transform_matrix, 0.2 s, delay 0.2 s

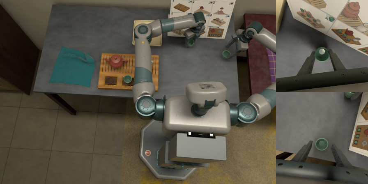R 561 -277 872, -2 21 -98, 100 9 -1, 74. L 628 -29 845, 0 0 -100, 58 -82 0, 51. Base. Camera -226 232 2264, 32 4 -95, 8 -100 -2
right matrix: -0.085 0.996 -0.024 0.561 0.975 0.088 0.206 -0.277 0.207 -0.005 -0.978 0.872; gripper: 0.074
left matrix: 0.818 0.576 -0.001 0.628 0.576 -0.818 0.000 -0.029 -0.001 0.000 -1.000 0.845; gripper: 0.051
base: 0.000 0.000 0.000

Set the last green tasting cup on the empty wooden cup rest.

right matrix: -0.085 0.996 -0.023 0.561 0.975 0.088 0.204 -0.276 0.205 -0.005 -0.979 0.872
left matrix: 0.817 0.576 -0.002 0.615 0.576 -0.817 0.000 0.051 -0.002 -0.001 -1.000 0.899; gripper: 0.038
